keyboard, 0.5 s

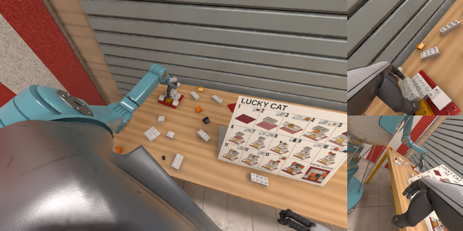R 355 507 -45, -10 98 14, -57 -17 81, 60, tips 15 10 125, 21 84 126, 4 85 125. L -9 539 607, 0 100 0, -45 0 -89, 44, tips 15 -7 124, 15 -87 125, 7 -45 63. Base. Head 45 52. Camera 587, 0 79 61, 100 0 0

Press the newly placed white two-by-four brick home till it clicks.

L> d17 r23 w29 z4 thumb 0 2 0 index 0 -2 0 middle 0 1 9
